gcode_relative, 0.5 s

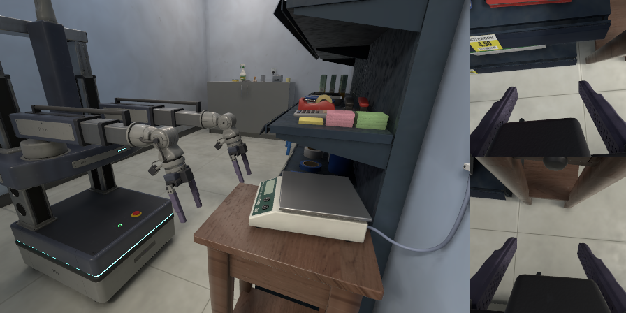R 661 -135 508, 30 0 -95, 0 -100 0, 80. L 730 171 512, 34 0 -94, 0 -100 0, 80. Camera 1016 -636 901, -36 87 -33, 92 38 0

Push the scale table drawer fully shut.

M2
